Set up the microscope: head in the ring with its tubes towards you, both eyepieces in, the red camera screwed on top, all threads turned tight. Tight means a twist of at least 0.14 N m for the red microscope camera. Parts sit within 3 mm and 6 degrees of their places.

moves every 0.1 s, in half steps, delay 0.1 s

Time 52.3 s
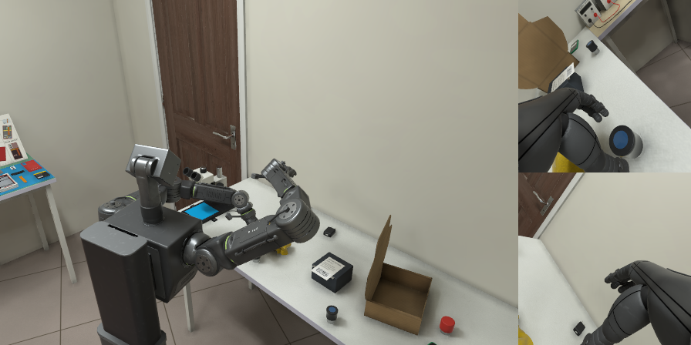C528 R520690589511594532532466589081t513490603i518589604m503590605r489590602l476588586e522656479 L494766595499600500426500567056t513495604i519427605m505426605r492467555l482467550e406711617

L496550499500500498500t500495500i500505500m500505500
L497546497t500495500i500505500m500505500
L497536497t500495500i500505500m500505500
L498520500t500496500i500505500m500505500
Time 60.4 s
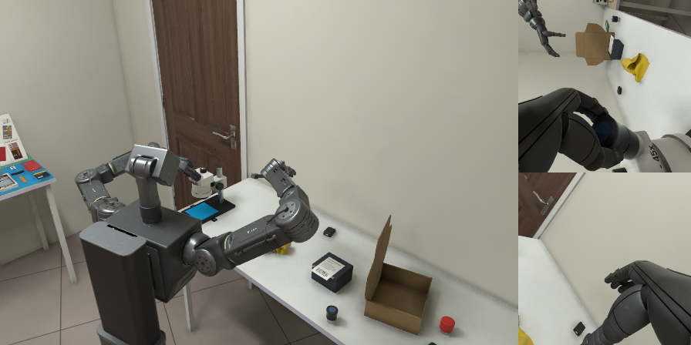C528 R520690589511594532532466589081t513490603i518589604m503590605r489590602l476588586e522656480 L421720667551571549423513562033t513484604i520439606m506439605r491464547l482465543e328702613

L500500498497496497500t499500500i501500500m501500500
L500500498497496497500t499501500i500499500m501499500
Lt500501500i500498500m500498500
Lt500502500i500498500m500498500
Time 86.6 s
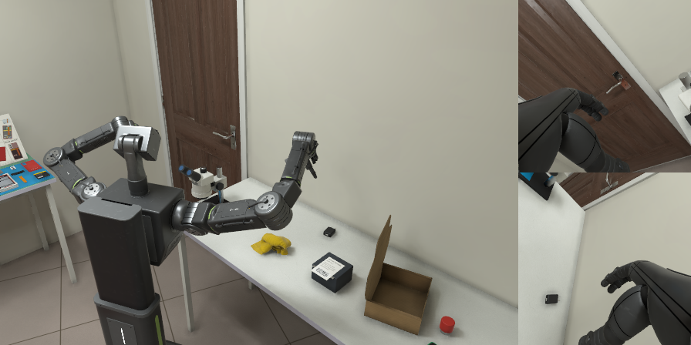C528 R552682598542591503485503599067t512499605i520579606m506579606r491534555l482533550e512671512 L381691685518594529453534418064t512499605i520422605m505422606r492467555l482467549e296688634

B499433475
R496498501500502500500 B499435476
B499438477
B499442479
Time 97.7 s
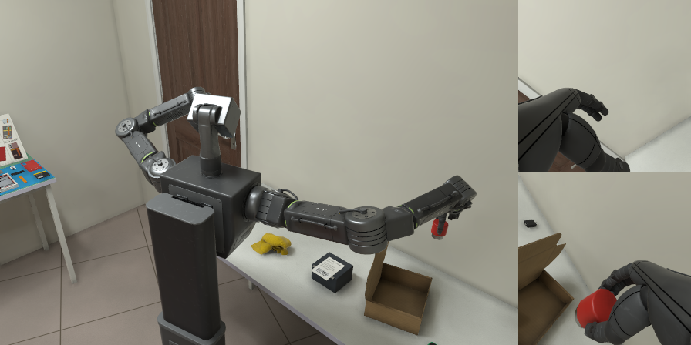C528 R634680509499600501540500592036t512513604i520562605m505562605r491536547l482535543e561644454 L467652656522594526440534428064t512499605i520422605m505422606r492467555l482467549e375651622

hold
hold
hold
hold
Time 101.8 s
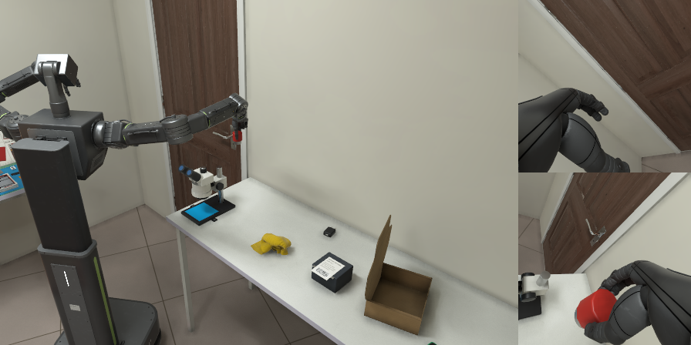C528 R472677678499600500506500600037t513513604i520562605m505562605r491536547l482535543e423639601 L264649759512594532469534411064t512499605i520422605m505422606r492467555l482467549e189646694

B507530509
B506524506
B505519505
B504513504
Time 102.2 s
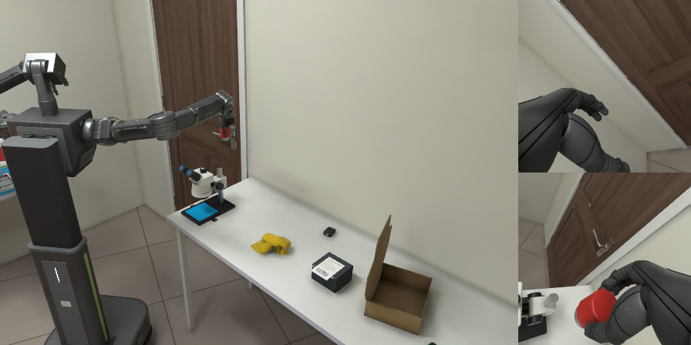C528 R458677688499600500503500600037t513513604i520562605m505562605r491536547l482535543e411639610 L248649763511594532471534411064t512499605i520422605m505422606r492467555l482467549e175646696

B502507502
Rt501526493
hold
hold
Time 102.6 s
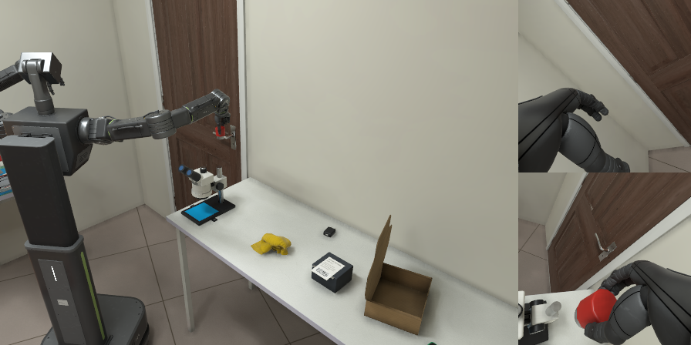C528 R454677691499600500502500600037t512513604i520562605m505562605r491536547l482535543e408639612 L244649765511594532472534410064t512499605i520422605m505422606r492467555l482467549e171646697

hold
hold
hold
R484512498500496500500
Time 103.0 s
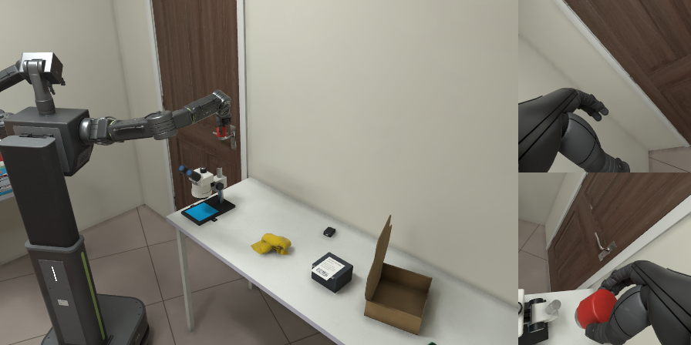C528 R455677690499600500502500600036t511513604i520562605m505562605r491536547l482535543e408639612 L245649764511594532472534410064t512499605i520422605m505422606r492467555l482467549e171646697

R470530497500490500500
R450554494500482498500
R433570494500472498500
R423578494500464498500t503526493
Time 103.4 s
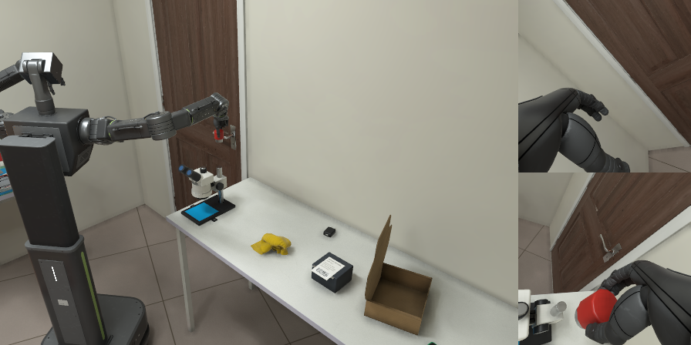C528 R451682690500600500498500600036t511513604i520562605m505562605r491536547l482535543e407640610 L245649764511594532472534410064t512499605i520422605m505422606r492467555l482467549e171646697

R423576494498458500500
R432568494498454500500
R442562494500452500500
R452562495500456500500
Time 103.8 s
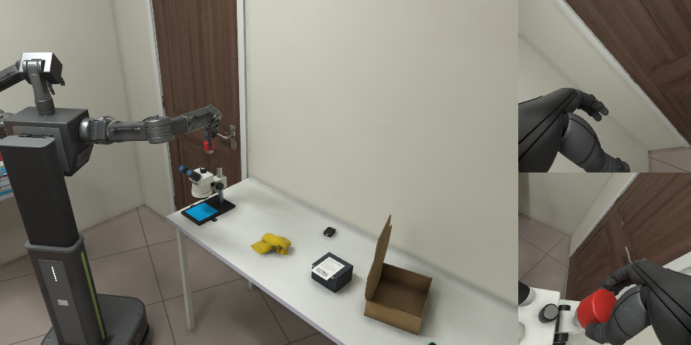C528 R439695689501600500474500597036t512513604i520562605m505562605r491536547l482535543e406643607 L244649764511594532472534410064t512499605i520422605m505422606r492467555l482467549e171646697

R460564494500464500500
R472562495500476500500
R484552498
R492532498500496500500
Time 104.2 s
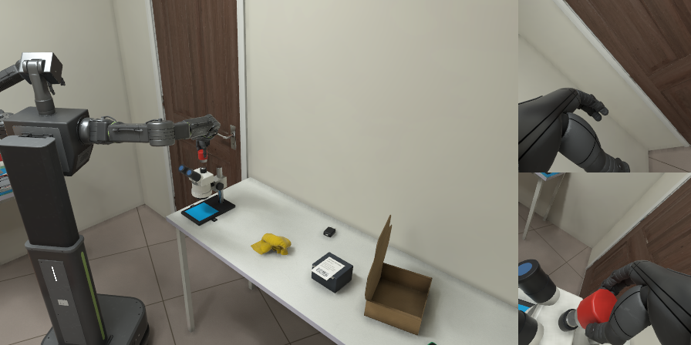C528 R432707689501600500453500588036t512513604i520562605m505562605r491536547l482535543e407646608 L245649764511594532472534410064t512499605i520422605m505422606r492467555l482467549e171646697

hold
Rt504526493
hold
hold
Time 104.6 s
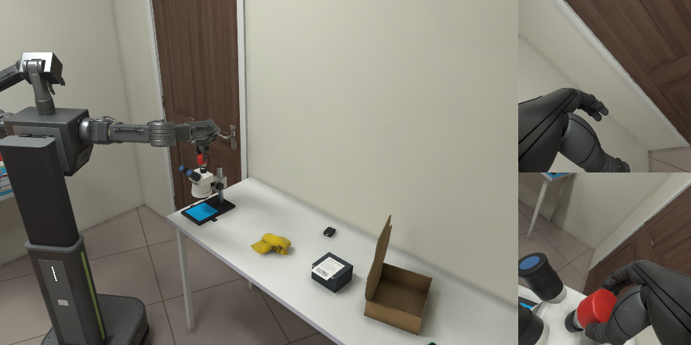C528 R431711689501600500451500587036t512513604i520562605m505562605r491536547l482535543e408647609 L245649764511594532472534410064t512499605i520422605m505422606r492467555l482467549e171646697

R501498496502500500500
R503498495503500503500
R503502495505500503500
R501506496
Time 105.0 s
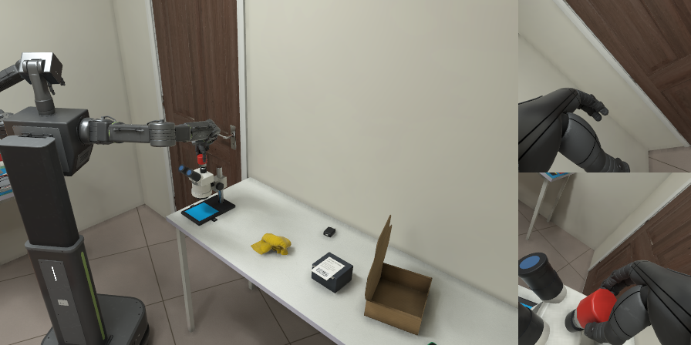C528 R431711689500600501451499587036t513513604i520562606m505562605r491536547l482535543e408647609 L245649764511594532472534410064t512499605i520422605m505422606r492467555l482467549e171646697

R499510498
R497512497
R497512497
R497508497
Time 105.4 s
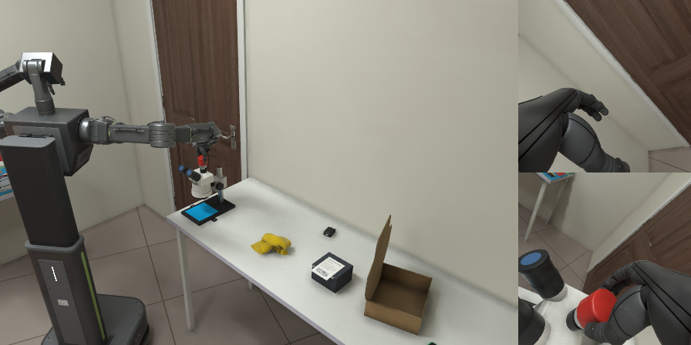C528 R432713688499600503451497587036t513513604i520562606m505562605r491536547l482535543e408648609 L245649764511594532472534410064t512499605i520422605m505422606r492467555l482467549e171646697

hold
R499500498t502526494i498486496
hold
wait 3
Re500512498
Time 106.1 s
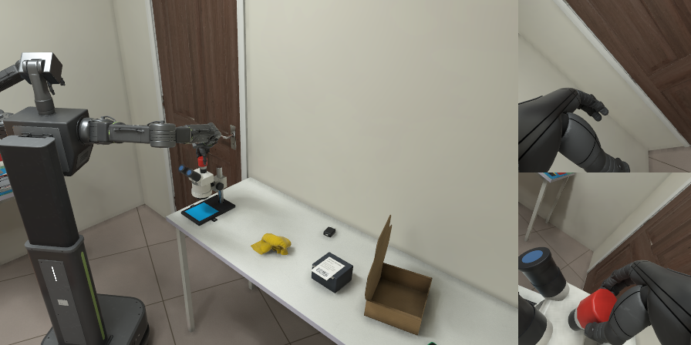C528 R431714688499600502451498587037t513513604i520562605m505562605r491536547l482535543e408648609 L244649764511594532472534410064t512499605i520422605m505422606r492467555l482467549e171646697

Re499520494
R499500498500506502500
R498500500496518501500
R498500500496534501500e491492486
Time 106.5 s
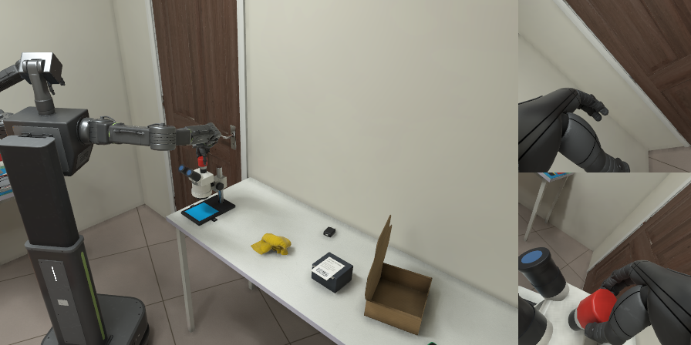C528 R431714688499600502453498588037t512513604i520562605m505562605r491536547l482535543e408651608 L244649764511594532472534410064t512499605i520422605m505422606r492467555l482467549e171646697

R498500500496550499500
R499500498498572500500
R501500496498598500500
R501500496500602500500
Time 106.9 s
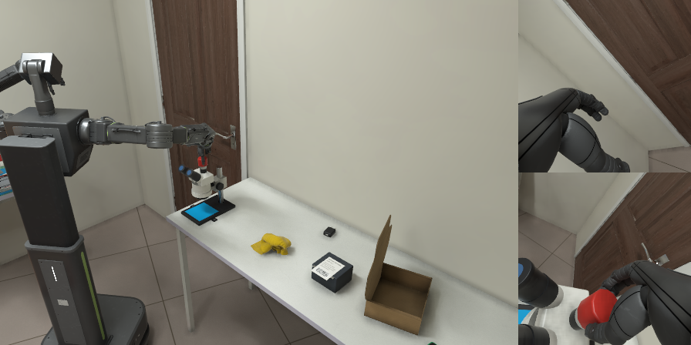C528 R431714688499600499484501599036t512513604i520561605m505562605r491536547l482535543e406647605 L244649764511594532472534410064t512499605i520422605m505422606r492467555l482467549e171646697

R499500498502586500500
R499498498504566499500
R497500497502554500500
R494500499500550502500e494446542
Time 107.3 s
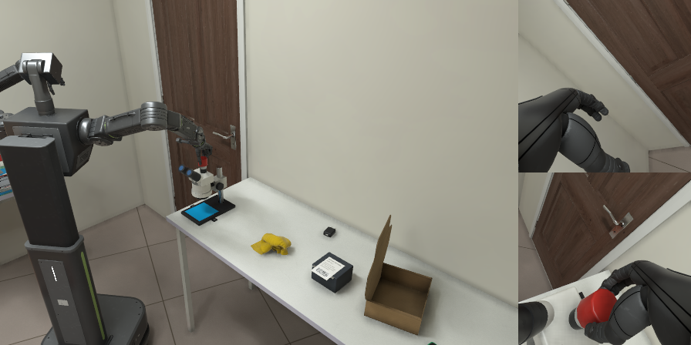C528 R432714688500600500535500594036t513513604i520562605m505562605r491536547l482535543e402630609 L244649764511594532472534410064t512499605i520422605m505422606r492467555l482467549e171646697

R492502498499564504500e505512495
R497500497500590502500e516558469
R499500498500612498500
R500500498501624496500
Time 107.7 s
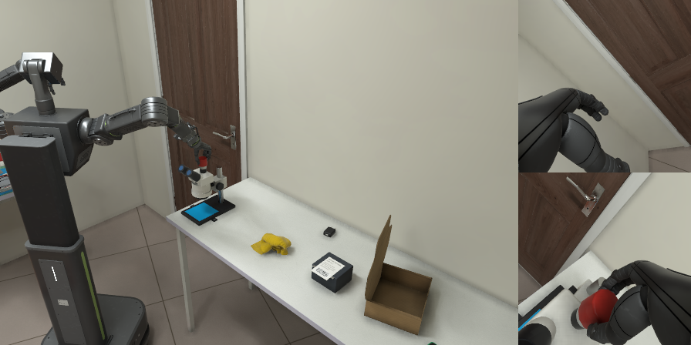C528 R432714688498600499570502571036t510514604i520562605m505563605r491536547l482535543e402626611 L245649764511594532471534410064t512499605i520422605m505422606r492467555l482467549e171646697

R500500500499626498500
R498498500498628500500e544544574
R498500500498616500500e537522585
R499500498498598500500e522484588
